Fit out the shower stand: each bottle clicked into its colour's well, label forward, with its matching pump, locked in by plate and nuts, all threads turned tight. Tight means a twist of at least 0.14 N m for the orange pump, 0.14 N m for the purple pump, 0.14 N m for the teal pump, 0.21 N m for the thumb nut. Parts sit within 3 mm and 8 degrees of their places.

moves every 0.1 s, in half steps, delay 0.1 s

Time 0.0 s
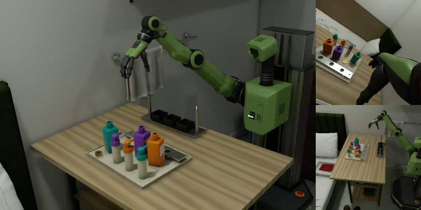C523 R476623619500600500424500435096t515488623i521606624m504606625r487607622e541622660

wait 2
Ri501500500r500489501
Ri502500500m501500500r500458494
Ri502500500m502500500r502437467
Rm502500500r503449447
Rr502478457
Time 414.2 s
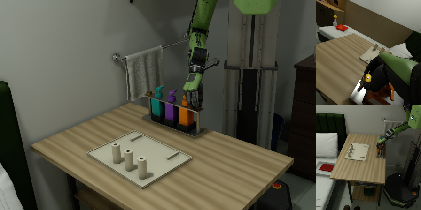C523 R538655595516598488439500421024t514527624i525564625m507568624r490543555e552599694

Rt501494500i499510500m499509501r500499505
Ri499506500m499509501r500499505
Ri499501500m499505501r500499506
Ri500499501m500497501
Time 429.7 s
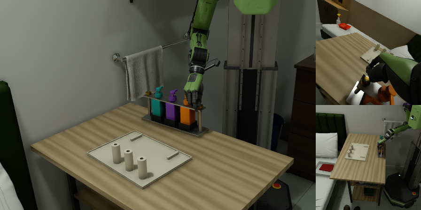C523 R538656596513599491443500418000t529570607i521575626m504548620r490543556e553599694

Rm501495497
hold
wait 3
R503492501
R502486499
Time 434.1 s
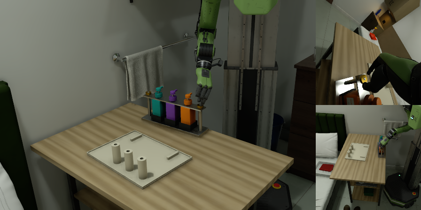C523 R542652598470595498507501400016t515525624i515569625m507543574r490540566e563599695

R500508500500500500500
R502510499
R502510499
R500508500
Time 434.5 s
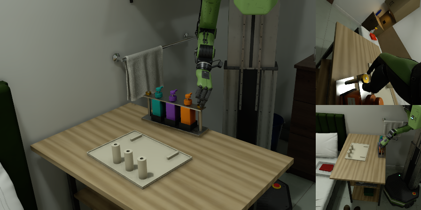C523 R542654598470595498507500400018t515524624i515570625m506544574r490540566e563599695

R500506500
R500506500
hold
hold
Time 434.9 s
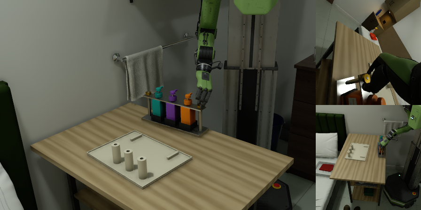C523 R541655598470595498507500400018t515524624i515570625m506544574r490540566e563599695

hold
R500502500
R500506500
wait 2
Rt501504500i500496500
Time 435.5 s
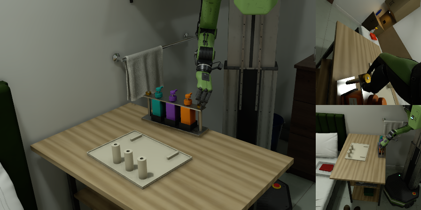C523 R542656598470595498507500400018t514523624i515570625m506544574r490540566e564599694

Rt501505500
Ri500495500
Rt500504500i500494500
Rt500499500i500494500
Rt501506499i501492498
Rt502519494i503480493m500500497r500500497
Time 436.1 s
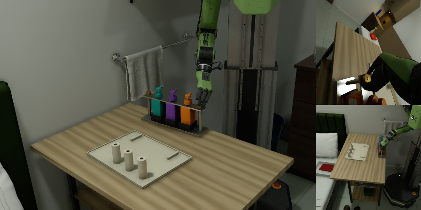C523 R542655598470595498507500400015t514526625i515567626m507543574r490540566e564599694

Rt503531489i505470487
Rt504533487i505470486m500500497r500500497
Rt504533487i505470486m500500497r500500497
Rm500500497r500500497
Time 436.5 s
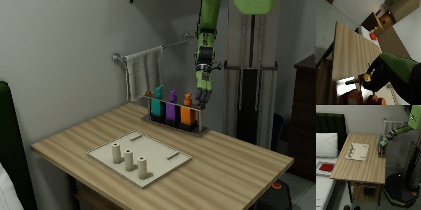C523 R541655598470595497507500400010t515528624i518563625m507544571r490540563e563599695

Rm500500497r500500497
Rm500500497r500500497
hold
Rt506532486m500500497r500501497
R498502501501502497500
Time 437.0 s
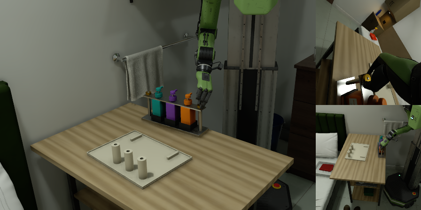C523 R542656598470595498507500400010t514529624i515563625m507544567r490540559e564599695

R496500501500516489500m500500497
R494500500500532478500t506532487m500501498r500501499
R494500500500540472500
R494500500497542471500
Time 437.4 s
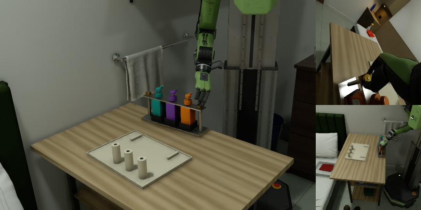C523 R542656598480598501493500400010t512529624i516563625m507544563r490542556e562600694

R492500501495542472500
R490500502493542473500t512532487i505471487r500501499
R490500502491542473500
R489500504489542472500t516531488i504472488
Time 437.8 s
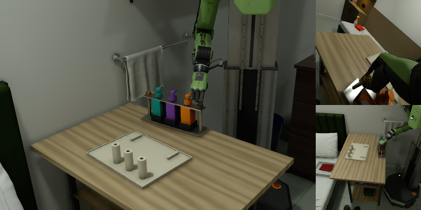C523 R542656598499600499465499406009t506530623i516563625m507545563r490543556e559600694

R489502504486544471500
R490502506484540472500t519530488
R491502506490526480500
hold
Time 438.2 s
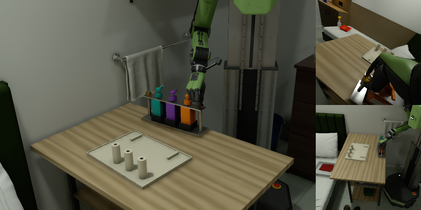C523 R542655598517598487441500419009t505531623i518564625m507545563r490543555e555597697

R493502503499504498500t521530488
Rt509528488
hold
Rt496520492i504473487
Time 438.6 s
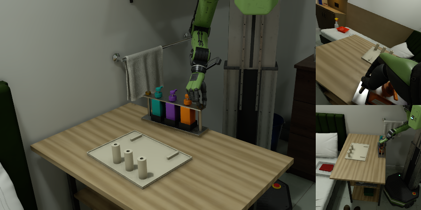C523 R542656597518597485439499421000t526547618i517554623m507545563r490543555e555597697

Rt492506499i503484493
R499498507t492503501i502487495
Rt491484507i498510504m500499508r500498508
Rt491483506i499509503
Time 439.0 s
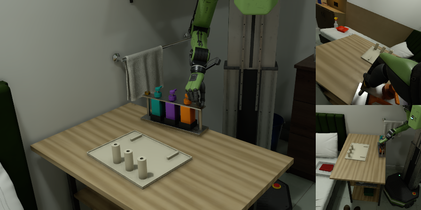C523 R541656598518597485439500421000t525549619i517553623m507545563r490543555e554597697

hold
Rt489483504r500499505
Rt488482504m499500502
Rt486481504
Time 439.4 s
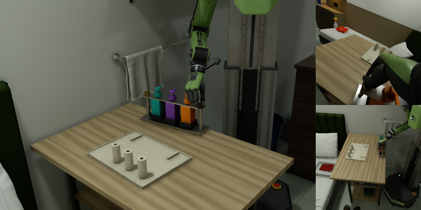C523 R541655597519597485438500421000t523542621i516561626m507544571r490540565e554597697

Rt485481504m500500502
Rt485481503m500500502
Rt484481502
Rt484482501
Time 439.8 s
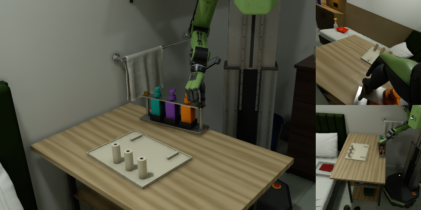C523 R541655597519597485438499421002t519535624i516561626m506543574r490540566e554597697

Rt484483501
Rt484484501
hold
Rt485487500
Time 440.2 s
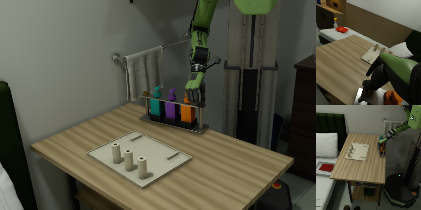C523 R541655597519597485438500421007t516530625i516561626m506543574r490540566e554597697

Rt485489499
hold
Rt486492499
hold
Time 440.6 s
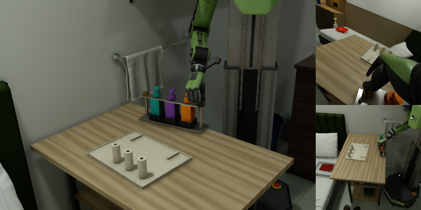C523 R541655597519597485438500422010t514528625i516561626m506543574r490540566e554597697

Rt487494499
Rt488495499
Rt489497499
hold
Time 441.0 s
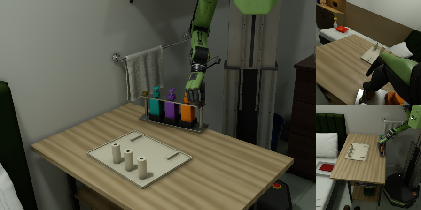C523 R541655597519597485438500422010t513527625i516561626m506543574r490540566e554597697

Rt490499499
Rt491499499
Rt492500499
Rt493500499
Rt494501499
Rt496501499
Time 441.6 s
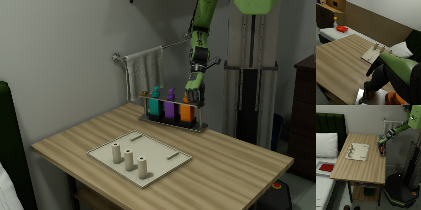C523 R541655598519597486438500421008t511529625i516561626m506543574r490540566e554597697

hold
R499500503t498501500
R499492503
Rt499501500
Rt501500500
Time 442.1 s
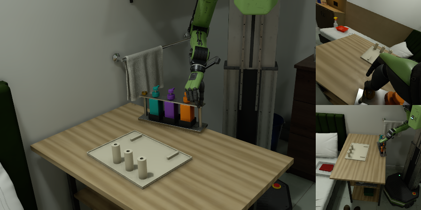C523 R541655598518597486438500421006t510532624i516561626m506543574r490540566e554596698

Rt502500500
R500498500t503500500
R500490500t504500500
R500482500
R500476500
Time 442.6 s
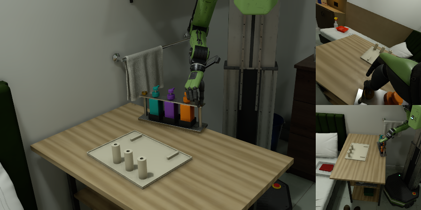C523 R541654598518597486439500421005t513532624i516561626m506543574r490540566e553596698

R502472499
R502472499503500501500
R500474500
hold
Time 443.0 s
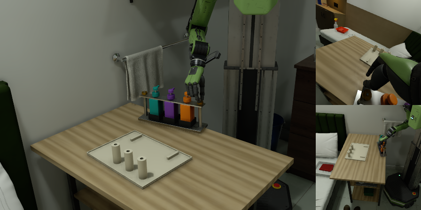C523 R541648599518597486438500421005t515532624i516561626m506543574r490540566e551595699

R500496500
hold
hold
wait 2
R499500498
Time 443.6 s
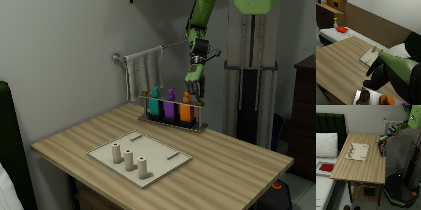C523 R541646598518598487438500421005t515532624i516561626m506543574r490540566e551595699

hold
hold
R505500502507484512500t500499500i499502500
R511500506513468523500t500492500i499509500
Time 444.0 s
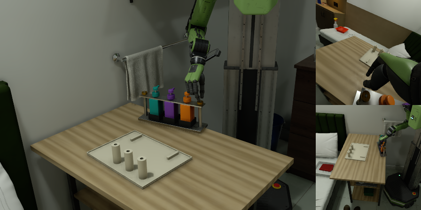C523 R541646598517598487439500421005t515532624i516561626m506543574r490540566e551595698

R512500514513466523500
R509504522509472518500
R505508528508476514500
R502510527506476515500
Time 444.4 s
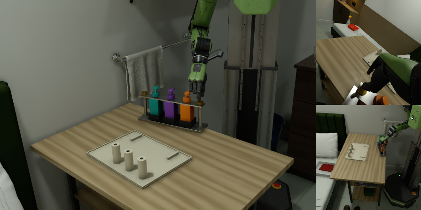C523 R542647602504600498458500409017t515524624i515570626m506544574r490540566e554596699

R503510523505478513500
R503514518505480513500
R503516512504484509500
R503518507502488506500
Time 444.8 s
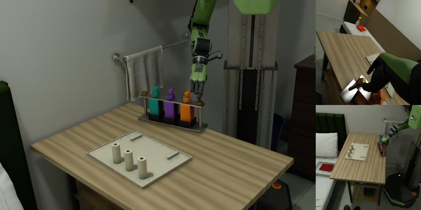C523 R542649607494600502473500404018t515524624i515570626m506544574r490540566e554593702

R501516504
R500516500500498500500
R500516500
R501516497
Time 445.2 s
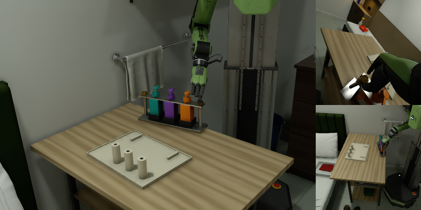C523 R542653607492600502477500403018t515524624i515570626m506544574r490540566e556593703

R502512499
R500510500
hold
hold
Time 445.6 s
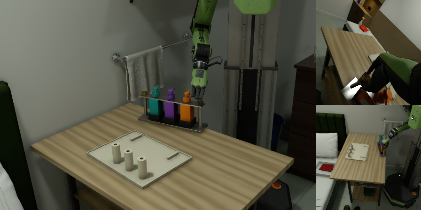C523 R542655607492600502477500403018t515524624i515570626m506544574r490540566e557594702

hold
R500502500
R499504503
hold
hold
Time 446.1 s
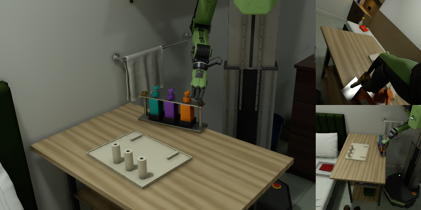C523 R542656607492600502477500403018t515524624i515570626m506544574r490540566e557594702

hold
Rt500505500i500493499
hold
Ri500498500
R500502500t501502499i501497499
Rt501511497i502488497m500500499r500500498
Rt502520495i503479494m500500497r500500497
Rt503525492i504473491
Rm500500497r500500497
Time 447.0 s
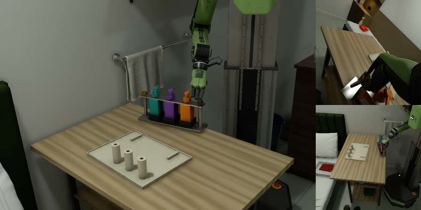C523 R542656608492600502476500403015t515527624i515569626m506544573r490540565e557593702

Rm500500497r500500497
Rm500500497
Rm500500497r500500497
hold
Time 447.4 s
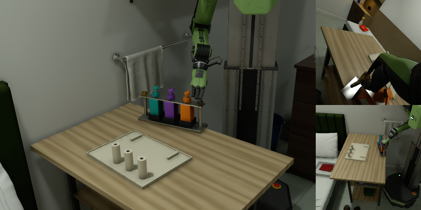C523 R542656608492600502477500403013t515528624i514569626m506544569r490540561e557593702

Rm500500497r500501497
R499502498
R499498498m500500497r500501498
R499496496
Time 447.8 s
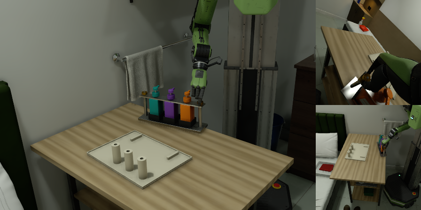C523 R542656608492600502477500403013t515528624i514569626m506544566r490541558e557593702

R498496494500502500500t502519494i504477493m500501498r500501499
R499496492499504498500t503522493i504476492
R499496492t503524492i504476491m500501499r500501499
R499496492i504477492r500501499
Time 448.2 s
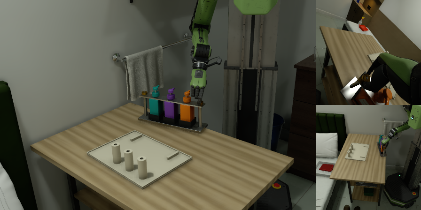C523 R542656607493600502475500403014t514527624i515567626m506544563r490542556e556594702

hold
Rt504526491i503484494
hold
hold
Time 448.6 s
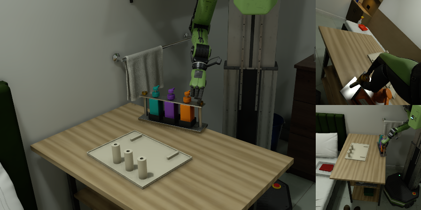C523 R541656607493600502475501403011t514528624i516562624m506545563r490543556e556594701

hold
hold
R500496489499504498500
R499496486
R498496484497506497500
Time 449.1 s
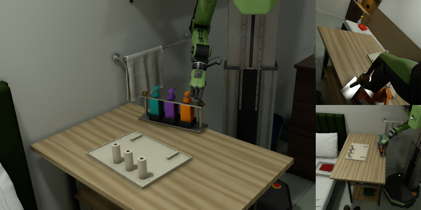C523 R541656606494600503473501404011t514528624i516562624m506545563r490543556e556594701

R495496483497506497500
R493496481497506497500
R493496483499504498500
Rt505523492
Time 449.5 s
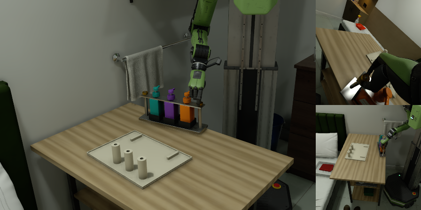C523 R540655604496600502470500405010t514528624i516562624m506545563r490543556e555595699

Rt506525491i502484495
R498496490
hold
hold
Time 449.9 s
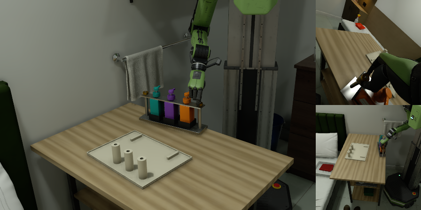C523 R540656604496600502469501405010t515528624i516562625m506545563r490543556e555596699

hold
Rt505523492i502484494
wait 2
R499496492497504499500t505524492i502485495
R495498487497506497500
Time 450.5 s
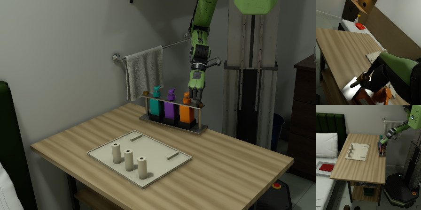C523 R540656603496600502469500405010t515528624i516562625m506545563r490543556e555596698

R491498482499508496500
R490496480499508496500t505522493
R488498477499508496500
R488498477497508497500i502488496
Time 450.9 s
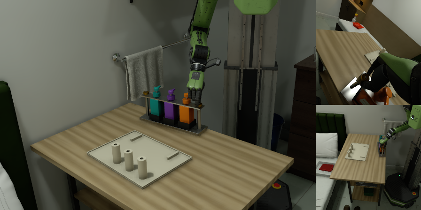C523 R539655602498600501465500406010t515528624i516562625m506545563r490543556e554597697

R489498478497508497500
R489500478497508497500t505521493i501490496
R491500478497506497500i501491497
R492502480497506499500
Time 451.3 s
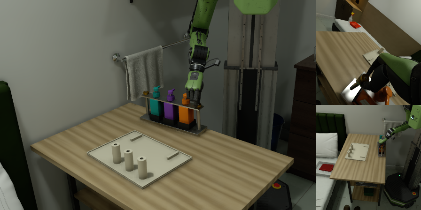C523 R537655600500600500460500408011t515527624i516561624m506545563r490543556e553598694

Rt506525492i502490496
R495504487i502489496
Rt506526492
hold
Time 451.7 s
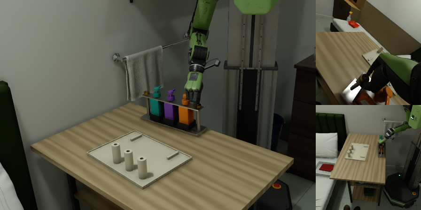C523 R537655598501600500458501409011t515526624i516560624m506545563r490543556e553599693

R494502490498500501500
hold
Rt504520494i501492497
Rt501506498i500497499
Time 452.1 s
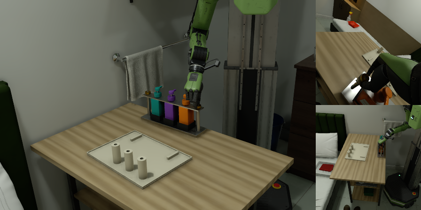C523 R537656598501600500458501409011t516527624i516560624m506545563r490543556e552599693

R497500493t499499500i501500500
Rt499497500i500501500
Rt500497500i500503500
Rt500497500i500504500
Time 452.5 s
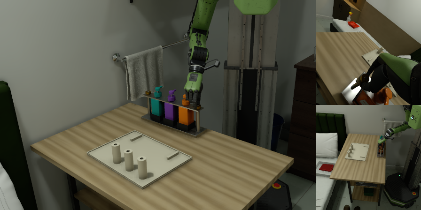C523 R536656597501600500458500409014t516524624i516561624m506545563r490543556e552599693

hold
Rt500498500i500502500
hold
hold
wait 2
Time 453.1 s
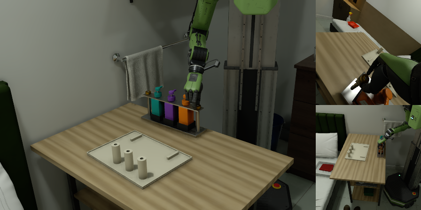C523 R536656597501600499458500409020t515520624i516566624m506545563r490543556e552599693

Rt500501500
R500490500t500503500i499503501m500499512r500497510
R500470500500502500500t500510499i500496500m500499510r500497509
R501450487501498502500t501517497i501487497m500500505r500499504
R502436462501492508500t501519495i502483495m500500497r500500497
R504428436501484513500t499494501i499508501m500500502r500500503
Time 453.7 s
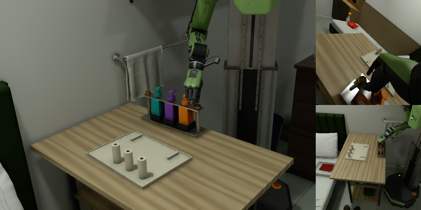C523 R536650596500600500458500409008t516529623i516562624m507544572r490540563e551599692

R506422418502478516500m500500502
R507420409503474518500
R507418409505472517500t500495501i499505501m500500502
R506418413505470517500
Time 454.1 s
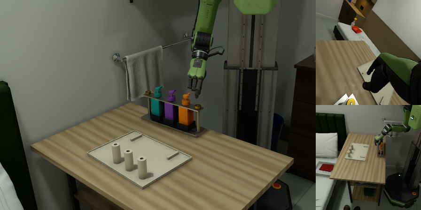C523 R537635581489599500471497404016t515525624i515568625m507544572r490540566e554608674

R508416417503468518500
R509418421502466516500
R512422426504466516500
R510436440505470513500
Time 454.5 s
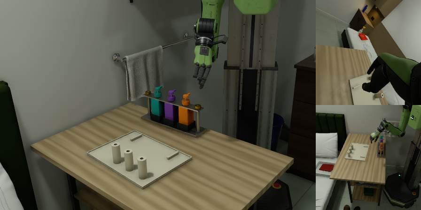C523 R537617563477597499494497400018t515524624i515570625m507543574r490540566e558612647

R506452457504478509500
R503470475500488506500
R501486491499494503500
hold
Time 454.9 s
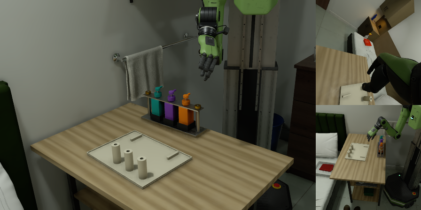C523 R539607554470595497510500401018t515524624i515570625m507543574r490540566e559610630

R500500500500500500500
hold
R500504500
R500514500e501514502
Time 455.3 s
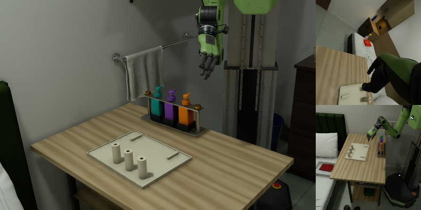C523 R539606553470595497511500401018t515524624i515570625m507543574r490540566e559609629

R501530502e500530500
R501544502e500544500
R500552500e502548506
R499554498e503546507
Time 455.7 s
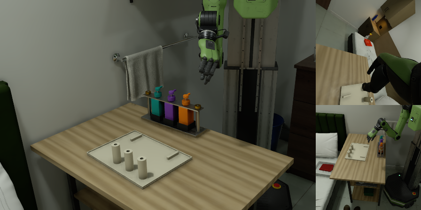C523 R539612554470595497511500401018t515524624i515570625m507543574r490540566e559615630

R500550500e501544504
R500542500e500544500
R500542500e500544500
R500540500e499542498
